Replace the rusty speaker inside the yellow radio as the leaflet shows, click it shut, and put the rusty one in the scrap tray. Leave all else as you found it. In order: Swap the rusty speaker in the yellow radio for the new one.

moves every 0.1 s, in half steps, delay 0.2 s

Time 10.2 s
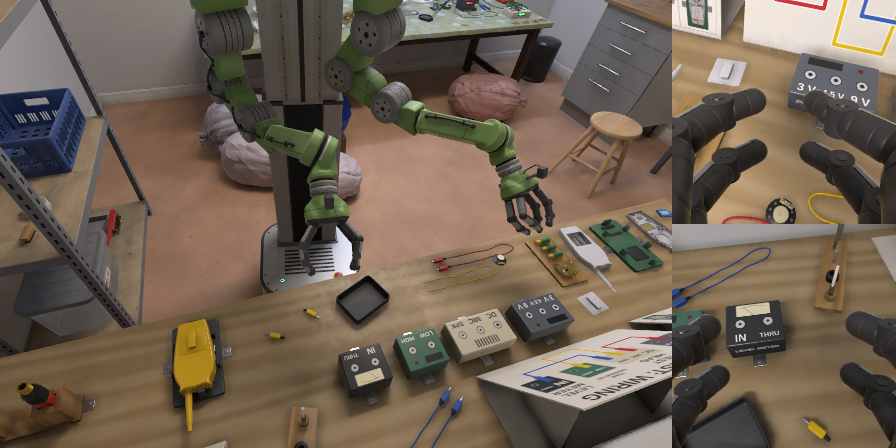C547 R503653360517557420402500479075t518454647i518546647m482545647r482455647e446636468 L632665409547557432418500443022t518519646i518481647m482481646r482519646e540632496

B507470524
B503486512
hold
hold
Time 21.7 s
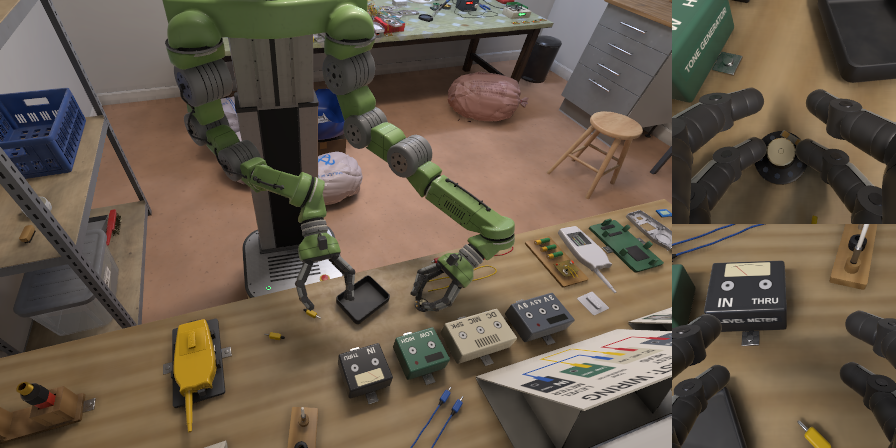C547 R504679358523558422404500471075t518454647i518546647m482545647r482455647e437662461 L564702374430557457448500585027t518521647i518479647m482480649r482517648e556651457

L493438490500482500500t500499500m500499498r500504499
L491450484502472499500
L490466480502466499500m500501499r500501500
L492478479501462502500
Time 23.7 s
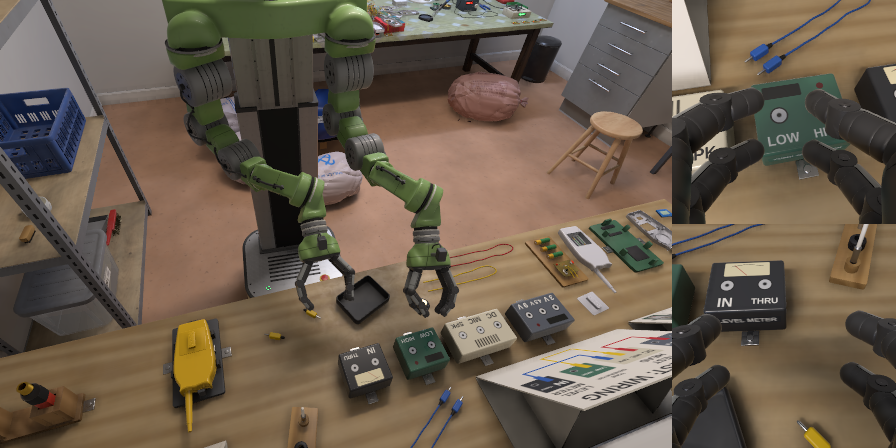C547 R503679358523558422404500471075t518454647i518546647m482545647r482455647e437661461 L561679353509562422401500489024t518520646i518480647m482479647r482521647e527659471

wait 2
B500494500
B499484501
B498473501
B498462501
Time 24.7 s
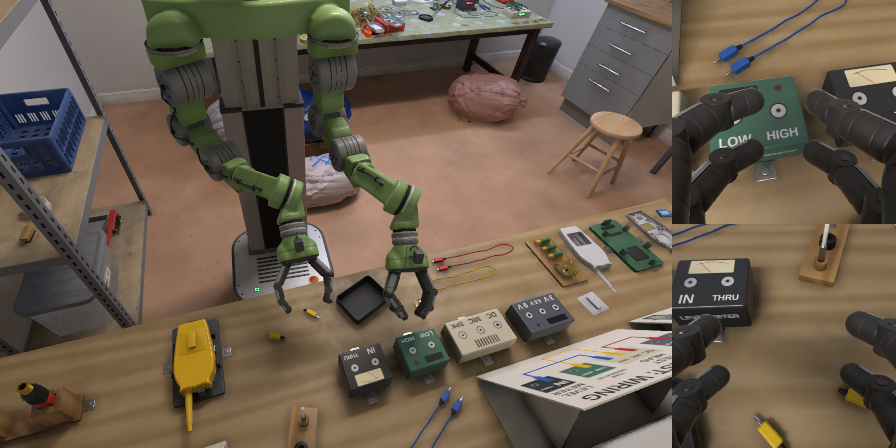C547 R486679355524558422404500471075t518454647i518546647m482545647r482455647e415661457 L543679350509562422401500488024t518520646i518480647m482479647r482521647e505659468

B496433503
B496433503
B497435503
B497439502
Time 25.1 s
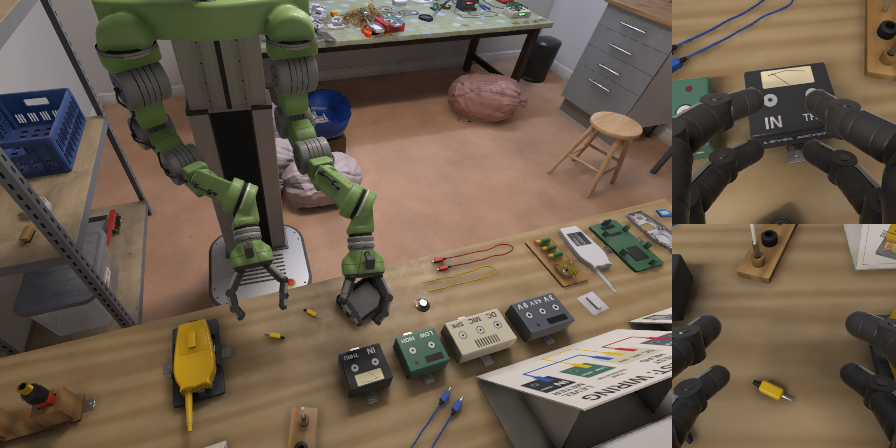C547 R460679350524558422405500470075t518454647i518546647m482545647r482455647e388661452 L518679346510562422401500487024t518520646i518480647m482479647r482521647e478659463

B497445502
B497452502
B498461502
B499472501
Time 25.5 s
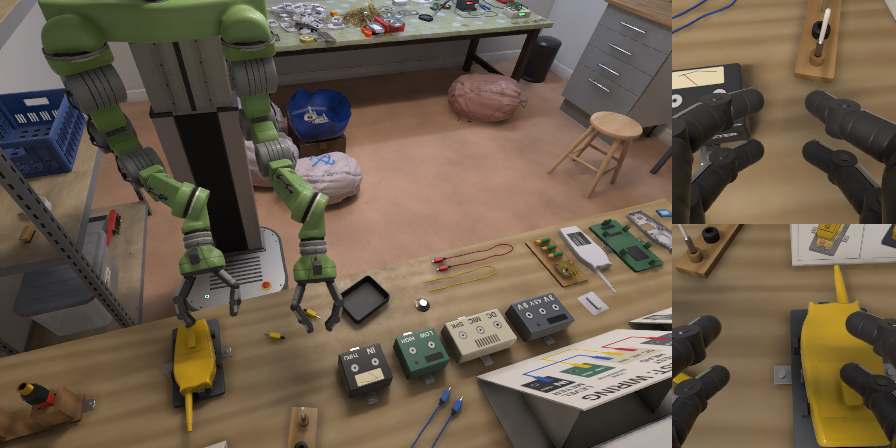C547 R436679345525558422405500470075t518454647i518546647m482545647r482455647e365661447 L493679342511562422401501487024t518520646i518480647m482479647r482521647e455659459

B499483500
hold
hold
hold
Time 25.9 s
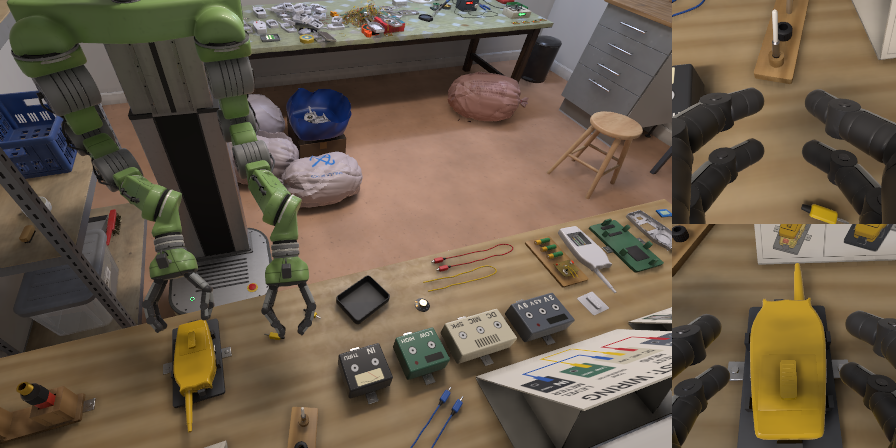C547 R425679343525558422405500469075t518454647i518546647m482545647r482455647e357661445 L483679340511562422401501486024t518520646i518480647m482479647r482521647e447659458

hold
hold
hold
hold
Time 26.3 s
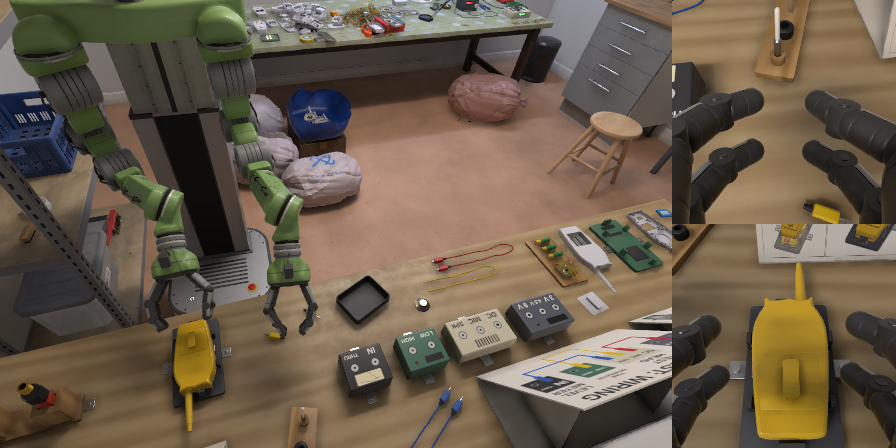C547 R427679344525558422405500469075t518454647i518546647m482545647r482455647e357661446 L484679340511562422401500486024t518520646i518480647m482479647r482521647e447659458

hold
hold
R496512508
R492528516
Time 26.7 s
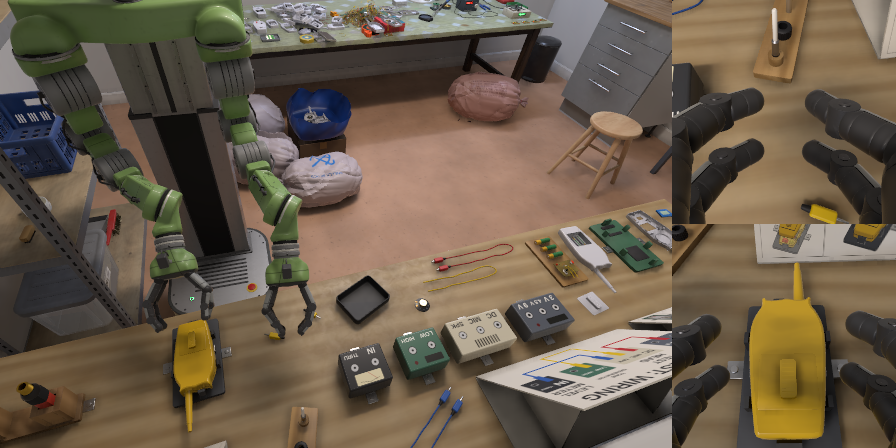C547 R426679344525558422405500469075t518454647i518546647m482545647r482455647e357661446 L484679340511562422401500486024t518520646i518480647m482479647r482521647e447659458

R490546520
R489556523
R491556519
R494548512
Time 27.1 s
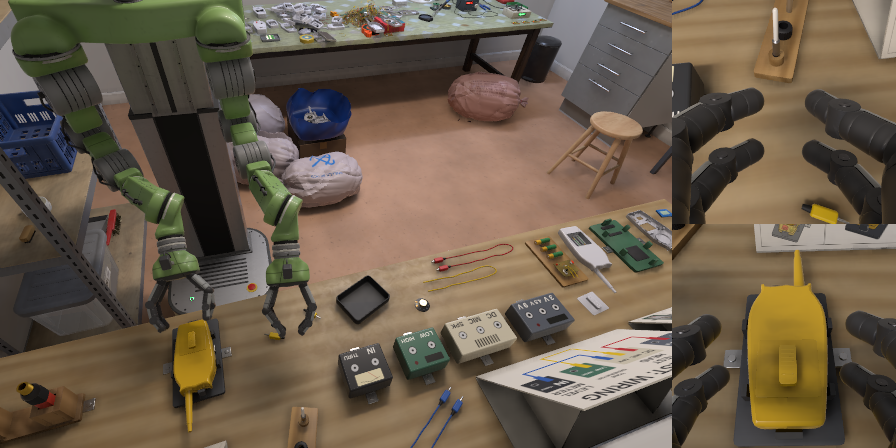C547 R425686347525558422405500469075t518454647i518546647m482545647r482455647e354665449 L484679340511562422401500486024t518520646i518480647m482479647r482521647e447659458

R498542507
R498532504
R498516501
R498506501
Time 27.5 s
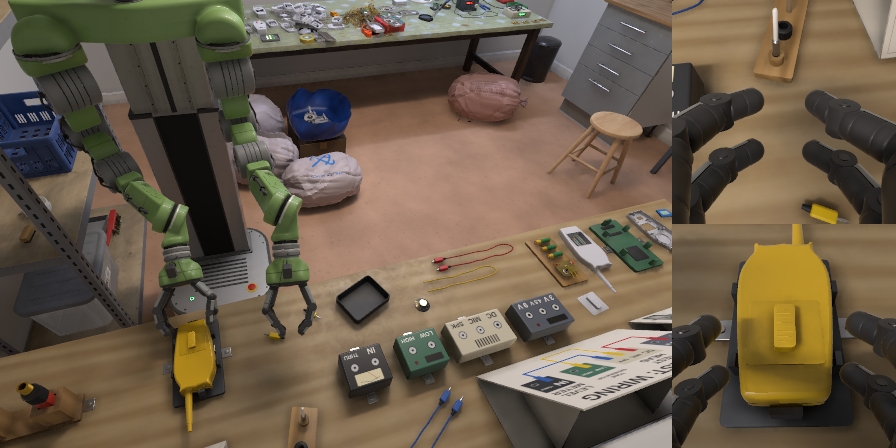C547 R424696349525558422405500469075t518454647i518546647m482545647r482455647e353668451 L484679340511562422401500486024t518520646i518480647m482479647r482521647e447659458

hold
hold
Rt500503500i500497500m500497500r500503500
R498500501t500508500i500492500m500492500r500508500
R498500501500502500500t500512500i500488500m500488500r500512500
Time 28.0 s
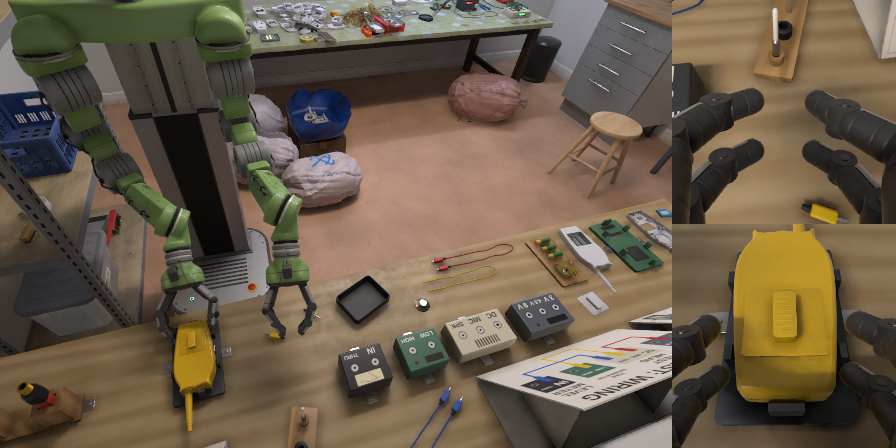C547 R424698349525558422405500469074t518455647i518545647m482545647r482455647e353669451 L484679340511562422401500486024t518520646i518480647m482479647r482521647e447659458

Rt500511500i500488500m500488500r500512500
R500496503t500507498i500487498m500486498r500514498
Rt500519494i500470491m500465490r500534490
Rt500530488i500456479m500447477r500552477
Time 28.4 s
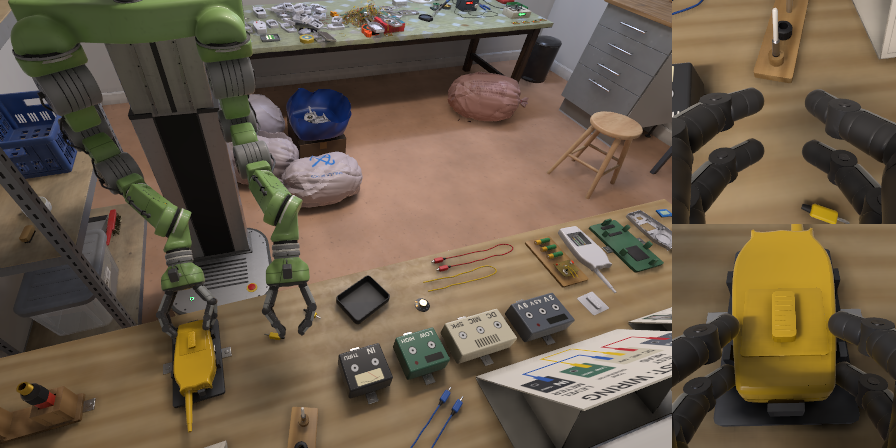C547 R424698349524558422405500470047t518468646i518531646m482540647r482461647e353669451 L484679340511562422401500486024t518520646i518480647m482479647r482521647e447659458

R498494501t500524490i500466483m500449478r500550478
Rt500484506i500524508m500491500r500507500
R500492503m500490500r500508500
Ri500528510m500488500r500510500
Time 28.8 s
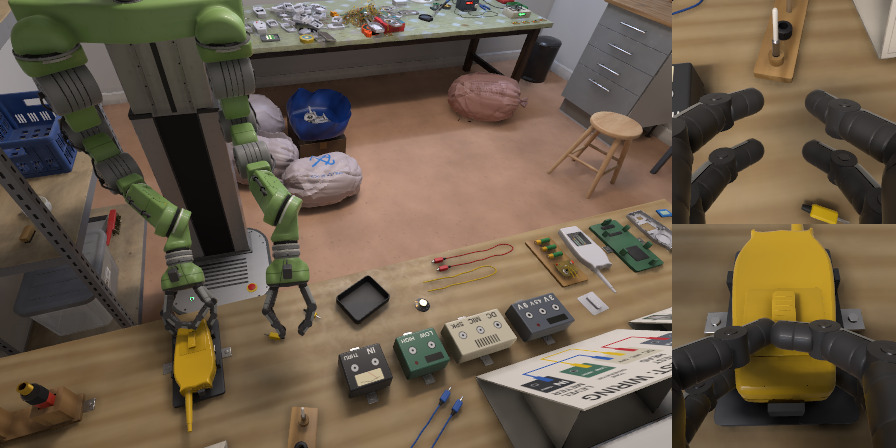C547 R424698349524558422405500470000t518487640i518503637m482539647r482462646e353669451 L484679340511562422401500486024t518520646i518480647m482479647r482521647e447659458

R498492501m500486499r500512499
Rm500484498r500514499
R498498501m500483498r500515498
R498498501m500482497r500517498
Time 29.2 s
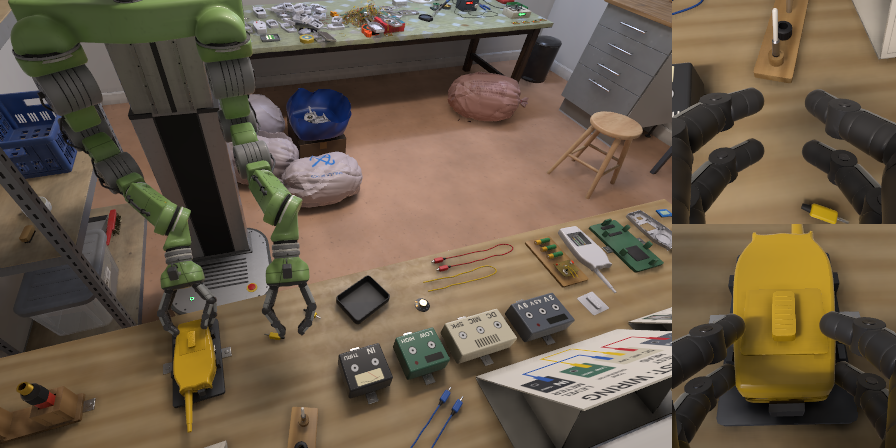C547 R424697349524558422405500470045t518469647i518530646m482539648r482461648e353668451 L484679340511562422401500486024t518520646i518480647m482479647r482521647e447659458

R498496501m500481497r500518497
R498496501m500480496r500520497
R500494503m500479496r500521497
R500490503m500477496r500523496
R498488501m500476495r500524496
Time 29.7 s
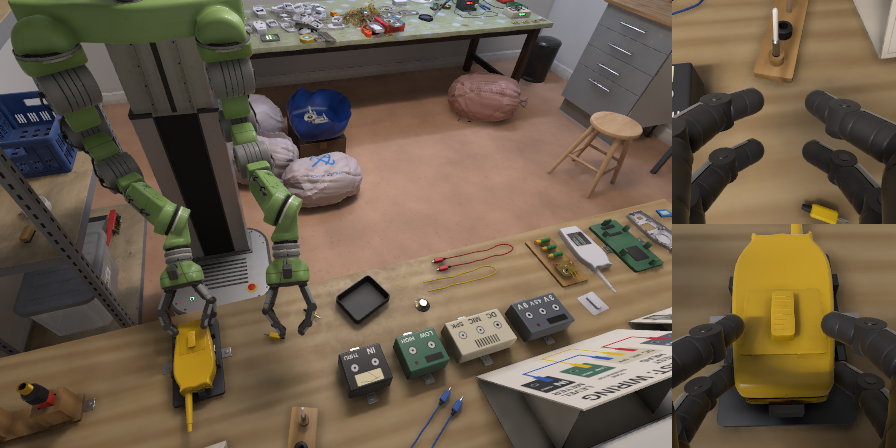C547 R424696349524558422405500470046t518469647i518531646m482538647r482461647e353668451 L484679340511562422401500486024t518520646i518480647m482479647r482521647e447659458

R498482501m500475495r500525495
R497476502499500498500m500474494r500527494 L496498501
R494468502496500498500m500473494r500528494 L479500498500498500500
R484464502493500498500m500472493r500529493 L457504492499496498500
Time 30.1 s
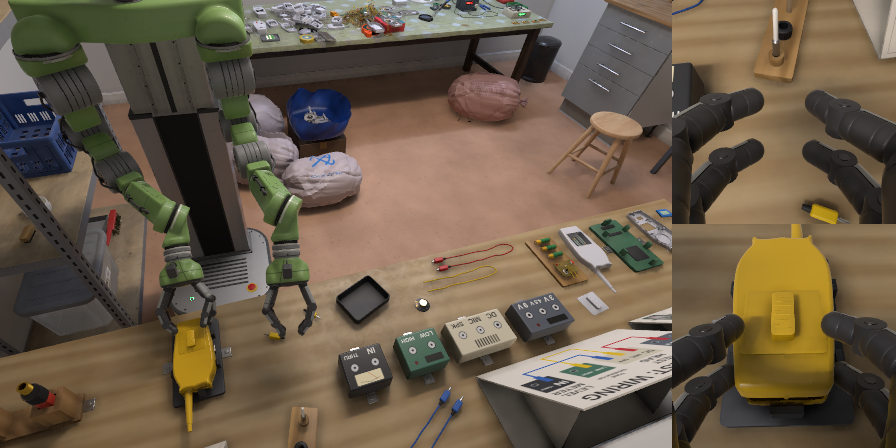C547 R424693349524558422405500470046t518469647i518531646m482538647r482461648e353667451 L484679340511562422401500486024t518520646i518480647m482479647r482521647e447659458

R457464502492502499500m500470492r500530492 L431508486497494500500
R430468499492504499500m500469492r500531492 L407510481497492500500
R410480496496504498500m500468491r500533491e458514531 L397510478497490500500e477502499
R402492495499504498500m500467491r500534491 L395512478497490500500
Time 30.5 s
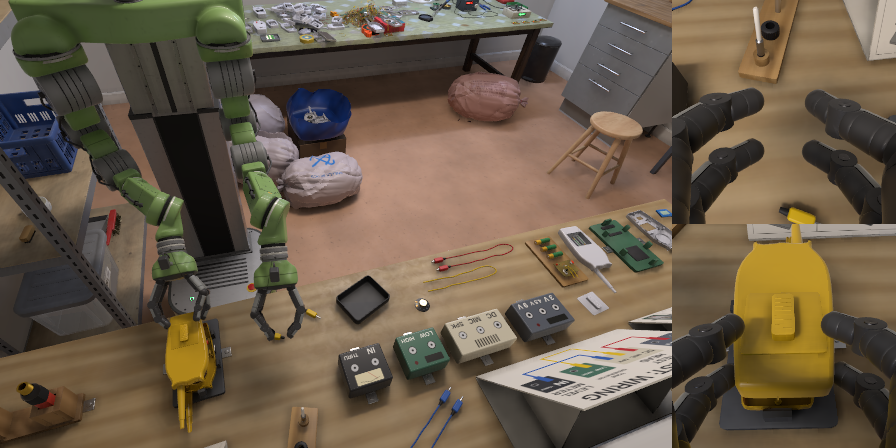C547 R418686349524554419404500471046t518469647i518531646m482538647r482462647e348667454 L473681338513561422401500483024t518520646i518480647m482479647r482521647e441660458

R399498494500504500500m500466490r500535490 L392514477497490500500
R402498495498506501500m500465489r500536489 L394512476494490499500
R403500496498506501500m500464489r500537489 L396514477494492499500
R412500498m500463488r500538488 L404512481497492500500
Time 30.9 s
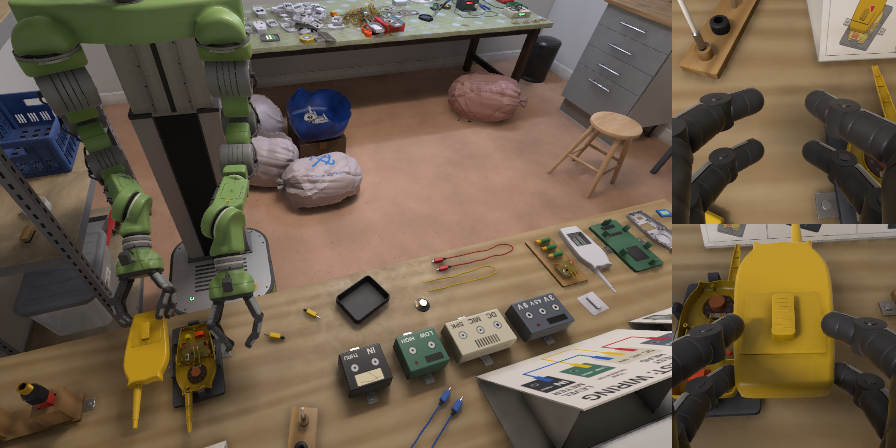C547 R397684347523553418404500473046t518469647i518531646m482538647r482462647e339669462 L451684332520559422403500476024t518520646i518480647m482479647r482521647e433661456

R432498498500504500500m500462488r500539488 L422510485497494500500
R452498498m500461487r500540487 L446506490497496500500
R476500500m500460486r500541486 L472504496
Rm500459486r500542485
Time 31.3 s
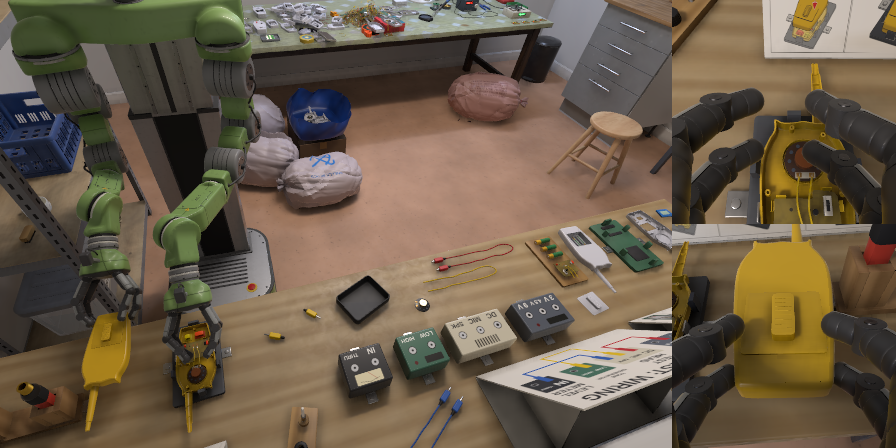C547 R381684346521552417403500476046t518469647i518531646m482538647r482462647e336669467 L433686328525557422404500470024t518520646i518480647m482479647r482521647e427661452

Rr500543485 L500500503501500502500
R501498502m500458485r500544485
Rm500457485
hold
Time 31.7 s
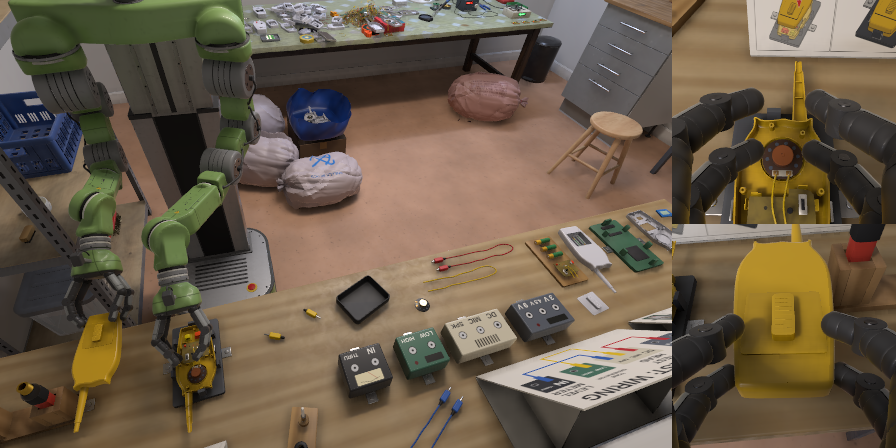C547 R379685346520552417403500476046t518469647i518531646m482538647r482462647e336669467 L430687327525557422405500470024t518520646i518480647m482479647r482521647e426661452

hold
R502498503 L502498503
L504500502
hold
hold
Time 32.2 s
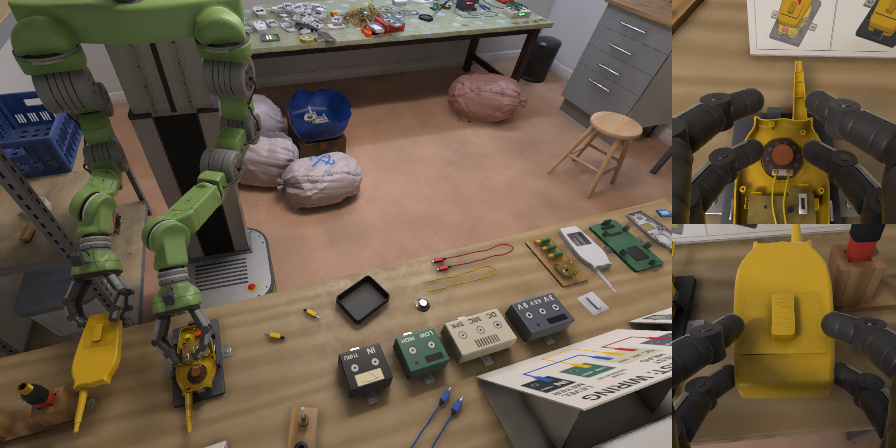C547 R379685346520552417403500476046t518469647i518531646m482538647r482462647e336669467 L431687327525558422405500470024t518520646i518480647m482479647r482521647e427661452

L500498503
hold
Re500488500 L500506500499500498500e500492500
L501522494496500498500
L503536490494500499500
L503544490
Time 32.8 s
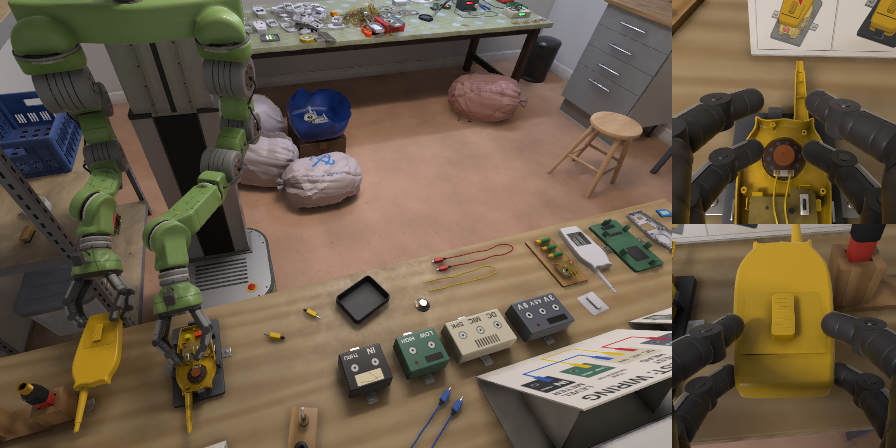C547 R379684346520552417403500476046t518469647i518531646m482538647r482462647e336667468 L431688327525557422405500470024t518520646i518480647m482479647r482521647e427660452

L503538490496500498500
R501498502 L502532496
L500524500
L500518503498500501500
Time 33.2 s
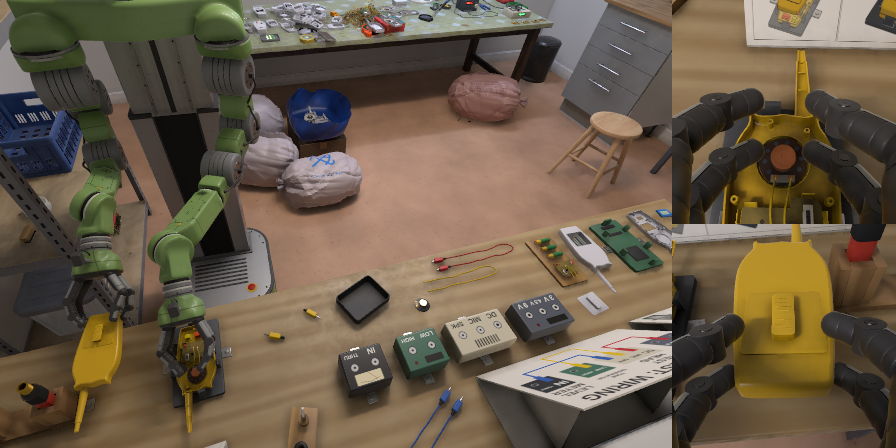C547 R379685346520552417403500476046t518469647i518531646m482538647r482462647e336667468 L431697324526555420405501470024t518520646i518480647m482479647r482521647e426663451

L500514503
hold
hold
L501504502
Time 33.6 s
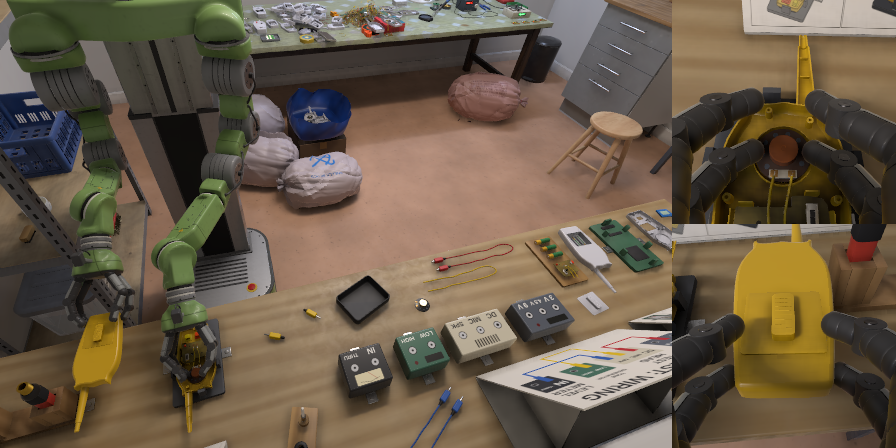C547 R379685346520552417403500476046t518469647i518531646m482538647r482462647e336667468 L431700324526554420405500470024t518520646i518480647m482479647r482520647e427664451

Lm500501500
L501506502
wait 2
L501502502
L501498502
hold
Lr500499500
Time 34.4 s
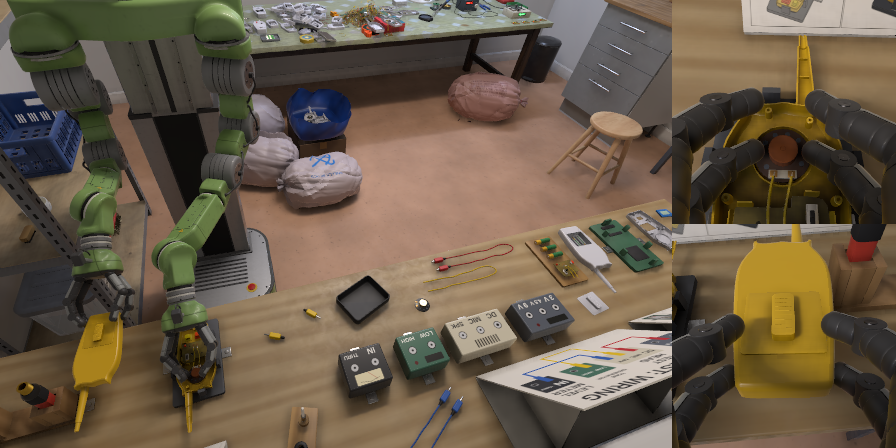C547 R379685346520552417403500476046t518469647i518531646m482538647r482462647e336667467 L431700324526554420405500470024t518520646i518480647m482480647r482520647e427664451

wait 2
Lm500511499r500488499
Lm500512499
Lm500512499
L501498502
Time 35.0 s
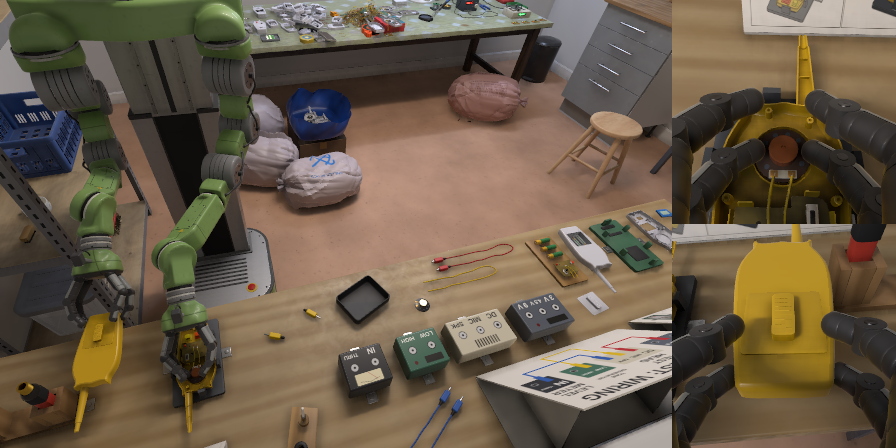C547 R379685346520552417403500476046t518469647i518531646m482538647r482462647e336667468 L431700325526554420405500470024t518520646i518480647m482480648r482520648e427664451

hold
Lr500488497
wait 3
Lm500506499r500494499
Lm500501500r500501500
Lt500501500i500499500m500499500
Lt500502500i500498500m500498500r500502500
L500498500m500497500r500502500
Lt500499500i500501500
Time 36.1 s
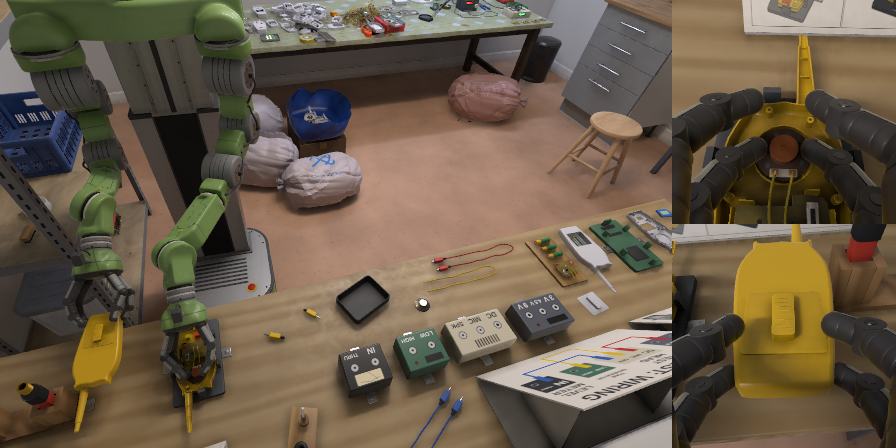C547 R379685346520552417403500476046t518469647i518531646m482538647r482462647e336667468 L431700325526554420405500470027t518521647i518479647m482481649r482520649e427664451

Lm500497500r500503500
hold
Lm500497500r500503500
Lr500503500
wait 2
Lm500507498r500490498
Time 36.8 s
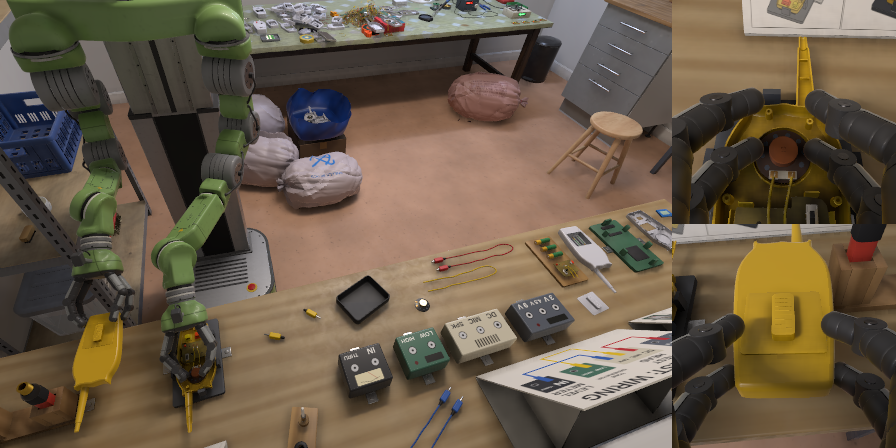C547 R379685346520552417403500476046t518469647i518531646m482538647r482462647e336667468 L431700324526554420405500470024t518520646i518480647m482478649r482523649e427664451

Lm500513497
Lm500512497r500490498
Lr500492498
Lr500489496
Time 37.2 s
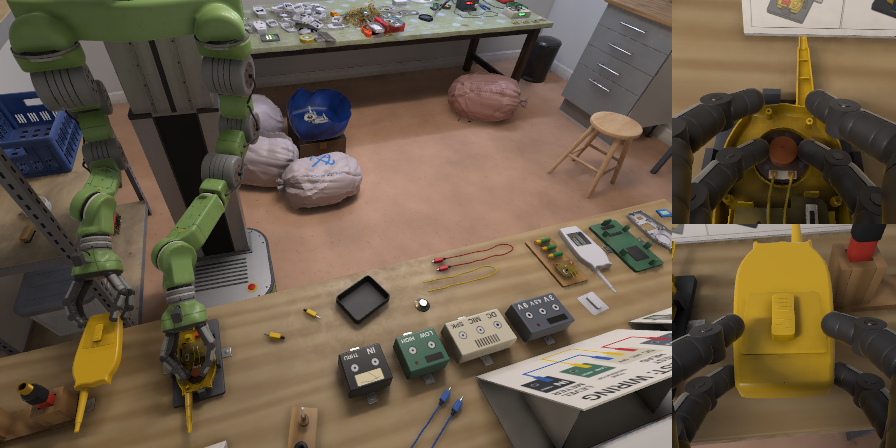C547 R379685346520552417403500476046t518469647i518531646m482538647r482462647e336667468 L431700324526554420405500470024t518520646i518480647m482484648r482517648e427664451

Lr500486495
Lr500483493
Lr500481492
Lr500481491
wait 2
